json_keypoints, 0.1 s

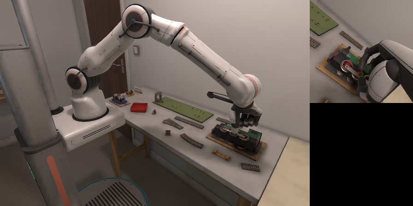R 474 -550 934, 2 0 -100, 100 5 2, 4, tips 18 47 155, 33 83 156, 9 63 99, -14 59 89, -31 57 80. Camera -232 -722 1376, 65 63 -42, 69 -72 -2
{"arm": {"points": [472.1, -549.4, 1054.1, 462.2, -550.2, 933.9, 486.6, -548.9, 934.3], "thumb": [18.2, 47.3, 154.6], "index": [33.2, 83.2, 156.3], "middle": [9.0, 62.8, 99.2], "ring": [-13.7, 59.0, 88.6], "little": [-30.6, 57.0, 79.7]}}

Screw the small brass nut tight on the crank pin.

{"arm": {"points": [472.1, -549.5, 1054.1, 464.4, -550.2, 933.9, 484.3, -549.1, 934.3], "thumb": [11.8, 55.0, 154.0], "index": [38.2, 76.5, 155.8], "middle": [9.0, 62.8, 98.9], "ring": [-13.8, 58.8, 88.2], "little": [-30.1, 57.1, 79.3]}}
